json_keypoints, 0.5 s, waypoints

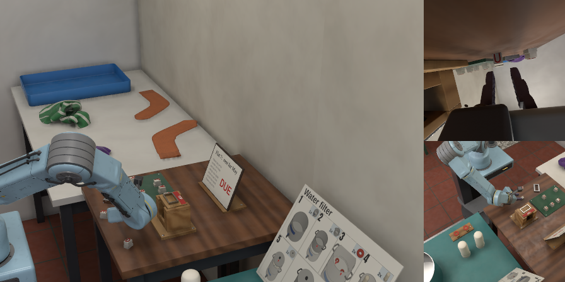R 492 5 42, 14 83 -55, -99 17 1, 26. Base. Camera 95 -1497 991, 36 83 -42, 91 -41 -1
{"arm": {"points": [475.4, -94.1, 107.2, 514.5, 1.1, 41.3, 469.1, 9.0, 41.9]}, "base": [0.0, 0.0, 0.000]}

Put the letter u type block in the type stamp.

{"arm": {"points": [477.5, -83.8, 82.4, 516.0, 11.7, 16.7, 470.6, 19.1, 16.9]}, "base": [0.0, -0.2, 0.000]}
